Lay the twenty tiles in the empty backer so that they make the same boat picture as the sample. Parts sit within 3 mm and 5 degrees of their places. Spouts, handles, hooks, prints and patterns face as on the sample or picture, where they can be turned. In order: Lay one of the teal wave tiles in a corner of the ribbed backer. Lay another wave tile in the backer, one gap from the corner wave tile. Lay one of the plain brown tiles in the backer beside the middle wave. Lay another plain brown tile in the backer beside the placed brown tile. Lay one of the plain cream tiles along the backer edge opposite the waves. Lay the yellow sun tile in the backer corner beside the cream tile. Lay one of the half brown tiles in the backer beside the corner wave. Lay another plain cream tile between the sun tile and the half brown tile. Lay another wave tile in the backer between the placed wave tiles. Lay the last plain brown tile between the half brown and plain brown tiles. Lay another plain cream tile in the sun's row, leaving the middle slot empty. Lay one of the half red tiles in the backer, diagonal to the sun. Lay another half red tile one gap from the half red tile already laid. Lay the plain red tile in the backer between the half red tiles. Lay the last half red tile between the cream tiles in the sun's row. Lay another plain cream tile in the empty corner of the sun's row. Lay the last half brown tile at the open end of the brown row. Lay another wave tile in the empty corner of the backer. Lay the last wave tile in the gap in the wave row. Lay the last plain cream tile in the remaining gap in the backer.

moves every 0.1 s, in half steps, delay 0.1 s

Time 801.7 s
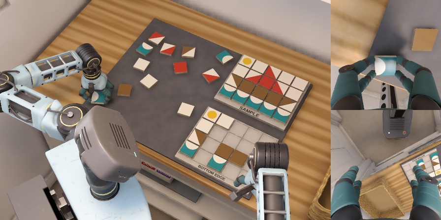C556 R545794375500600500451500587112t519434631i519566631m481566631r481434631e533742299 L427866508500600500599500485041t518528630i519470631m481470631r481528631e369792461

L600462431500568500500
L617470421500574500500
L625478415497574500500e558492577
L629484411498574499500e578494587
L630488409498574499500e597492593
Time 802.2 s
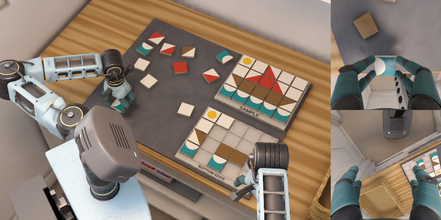C556 R545794375500600500451500587112t519434631i519566631m481566631r481434631e533742299 L450858493500600501579501439041t518528630i519470631m481470631r481528631e376790471

L630492409498574499500e617488594
L631496410498574499500e638484589
L631498410498574499500e655480577
L633500409498574499500e667478564
L631504408498574499500e679480542
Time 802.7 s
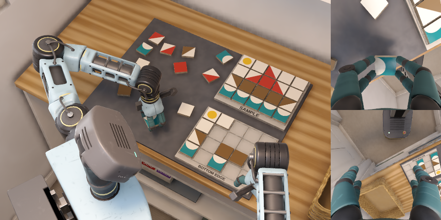C556 R545794375500600500451500587112t519434631i519566631m481566631r481434631e533742299 L478856474499600501535501406041t518528630i519470631m481470631r481528631e402788490

L631506408498574499500e680482522
L629508411498574499500e677486501
L621512417500574497500e659492485
L608514425498574496500e637498474
L586518437498568496500
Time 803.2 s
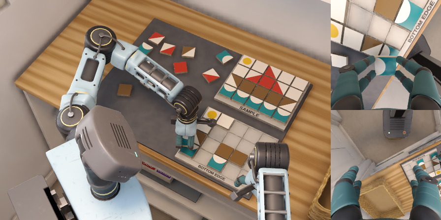C556 R545794375500600500451500587112t519434631i519566631m481566631r481434631e533742299 L505858456499600501480500402041t518528630i519470631m481470631r481528631e440784495

L566522452497558497500
L541526472498540499500
L519528487500524497500
L505524497500512497500
L500518500
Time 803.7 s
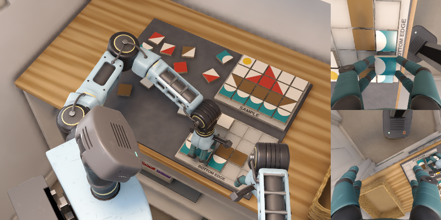C556 R545794375500600500451500587112t519434631i519566631m481566631r481434631e533742299 L516862448499600500449500414041t518528630i519470631m481470631r481528631e456786490

hold
hold
hold
hold
L496510499
L496518499
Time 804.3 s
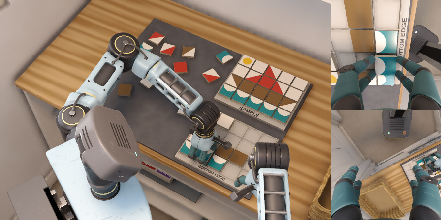C556 R545794375500600500451500587112t519434631i519566631m481566631r481434631e533742299 L516864448500600500447500415041t518528630i519470631m481470631r481528631e457787490

L496522499
L498520499
L498514499
L498508499t500491498i500515496m500515496r500485496
L498504499t500497499i500505499m500505499r500495499
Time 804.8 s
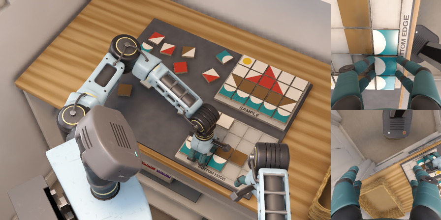C556 R545794375500600500451500587112t519434631i519566631m481566631r481434631e534742299 L516868448500600500447500415041t518528630i519470631m481470631r481528631e457788490

L498504499t500501500i500499500m500499500r500501500
Lt500503500i500497500m500497500r500503500
Lt500504500i500496500m500496500r500505500
hold
Lt500503500
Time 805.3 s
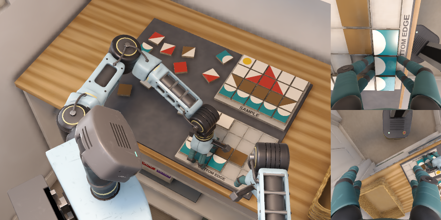C556 R545794375500600500451500587112t519434631i519566631m481566631r481434631e534742299 L516868448500600500447500415049t518532630i519467631m481467631r481532631e457789490

Lr500502500
Lt500502501
L498500499
L498498499
L497492500
L496484502
L488472511500498500500
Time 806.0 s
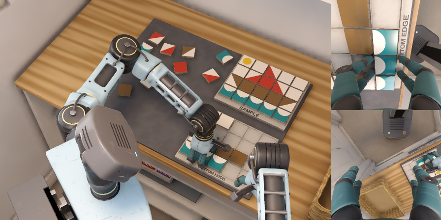C556 R545794375500600500451500587112t519434631i519566631m481566631r481434631e534742299 L516868448500600500447500415053t518535631i519466631m481466631r481534631e457789490

L476466524500494500500
L452468549500490500500
L430474571500486500500
L411480592502484501500
L399486603502484501500
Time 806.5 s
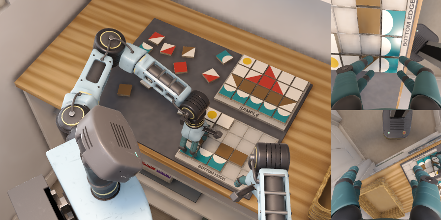C556 R545794375500600500451500587112t519434631i519566631m481566631r481434631e534742299 L507861457501600500453500412053t518535631i519466631m481466631r481534631e446786494

L393492611502484501500
L390494614500484503500
L389498615500482503500
L389500615500482503500
L387502614502482501500
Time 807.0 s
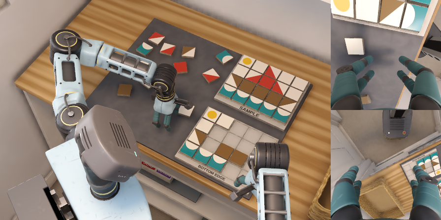C556 R545794375500600500451500587112t519434631i519566631m481566631r481434631e534742299 L485859481501600499464500407053t518535631i519466631m481466631r481534631e414786494

L387504614502484501500e392514451
L387508614502484501500e404516448
L390510614502484501500e426518454
L399512606502482501500
L407516594502482501500
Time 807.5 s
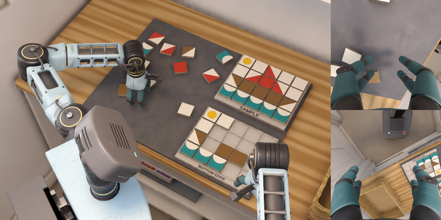C556 R545794375500600500451500587112t519434631i519566631m481566631r481434631e533742299 L462859506501600499476500403053t518535631i519466631m481466631r481534631e391789484

L426520576502484501500
L442522558502488501500
L464526535502492501500
L483528517502494501500
L495524506
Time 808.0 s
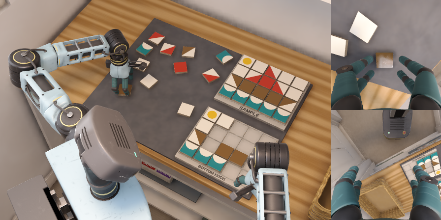C556 R545794375500600500451500587112t519434631i519566631m481566631r481434631e533742299 L448864519501600499485499401053t518535631i519466631m481466631r481534631e385790480

L497518500
hold
hold
hold
L501514498
L503524497
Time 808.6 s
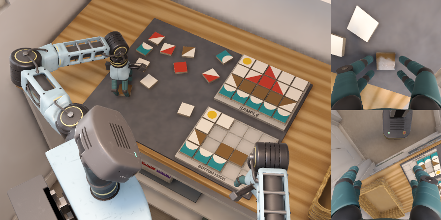C556 R545794375500600500451500587112t519434631i519566631m481566631r481434631e533742299 L448867520500600500486500401053t518535631i519466631m481466631r481534631e386790481

L501528498
L500524497
L498516499
L498510499t500495500i500505500m500505500r500495500
hold
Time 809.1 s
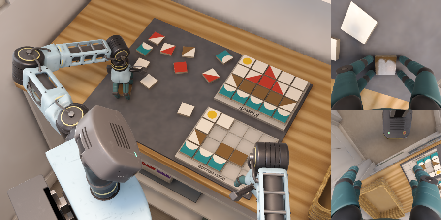C556 R545794375500600500451500587112t519434631i519566631m481566631r481434631e533742299 L448871520500600500486500401053t518535631i519466631m481466631r481534631e387790482

Lt500495500i500505500m500505500
Lt500495500i500505500m500505500r500496500
Lt500495500i500501500m500501500r500500501
Lt500495499i500507499m500507499r500493499
Lt500491498i500515497m500515497r500485497
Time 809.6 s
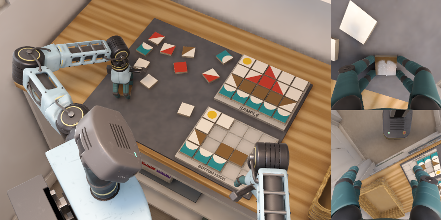C556 R545794375500600500451500587112t519434631i519566631m481566631r481434631e533742299 L448871520500600500486500401044t518530631i519469631m481469631r481531631e388789482

Lt500487496i500522494m500521494r500479494
hold
hold
L500500497
L500494497
L500484497
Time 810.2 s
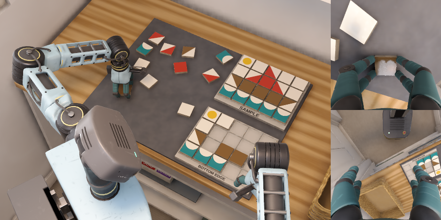C556 R545794375500600500451500587112t519434631i519566631m481566631r481434631e533742299 L448872520500600500486500401041t518528630i519471631m481470631r481528631e388790482

L507466492500502500500e492506493
L519454485500506500500e494506495
L544448464500510500500
L569452446500514500500
L594460426500516500500
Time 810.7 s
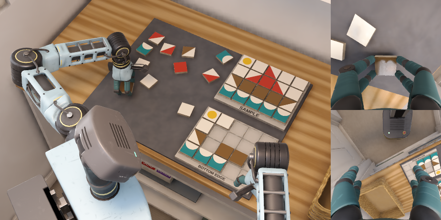C556 R545794375500600500451500587112t519434631i519566631m481566631r481434631e533742299 L452864517501600500484500401041t518528630i519471631m481471631r481528631e387790481

L612468414500516500500
L618478407500516500500
L623484405500516500500
L622490402500516500500
Re498500499 L625494402498516499500e625480540
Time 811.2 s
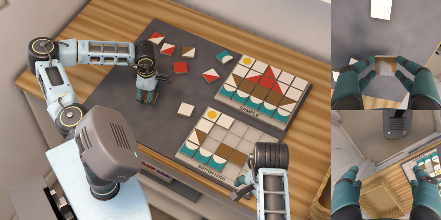C556 R545794375500600500451500587112t519434631i519566631m481566631r481434631e533742299 L475857500500600501472501404041t518528630i519471631m481471631r481528631e401787490

L625498402498516499500
L624500404498518499500
L625504402498518499500
L622506402498518499500
L614512409500516497500
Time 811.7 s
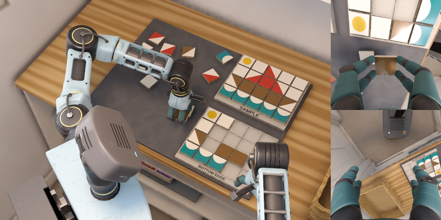C556 R545794375500600500451500587112t519434631i519566631m481566631r481434631e533742299 L499857482499600501461500408041t518528630i519471631m481471631r481528631e430784496

L602514419500516497500e619500474
L582520434500514497500e597500471
L562522450500514497500
L536526471
L517526486500506497500
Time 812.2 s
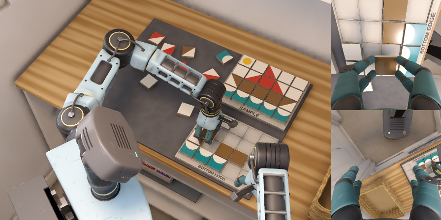C556 R545794375500600500451500587112t519434631i519566631m481566631r481434631e533742299 L522860463499600501450500414041t518528630i519471631m481471631r481528631e455784491

L504524495
L500518500
L499510502498500499500
hold
hold
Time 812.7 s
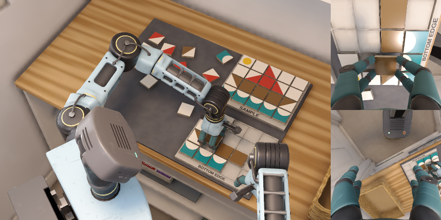C556 R545794375500600500451500587112t519434631i519566631m481566631r481434631e533742299 L525864462500600500447500415041t518528630i519471631m481471631r481528631e458786490

hold
hold
L498508499
L498514499t500489498
L497518500
L497516500
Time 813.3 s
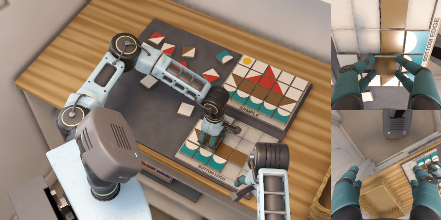C556 R545794375500600500451500587112t519434631i519566631m481566631r481434631e533742299 L525865462500600500448500415041t518528630i519471631m481471631r481528631e458787490

hold
L498506499t500492498i500516496m500515496r500486496
L498504499t500497499i500505499m500505499r500495499
Lt500501500i500499500m500499500r500501500
L498502499t500503500i500497500m500497500r500503500
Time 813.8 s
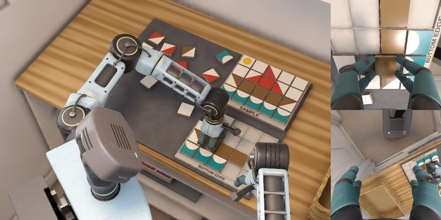C556 R545794375500600500451500587112t519434631i519566631m481566631r481434631e533742299 L525867462500600500448500415042t518529630i519471631m481471631r481529631e458787490

hold
hold
Li500499500r500501500
L498500499495500503500r500501500
L498498499489500506500i500499500
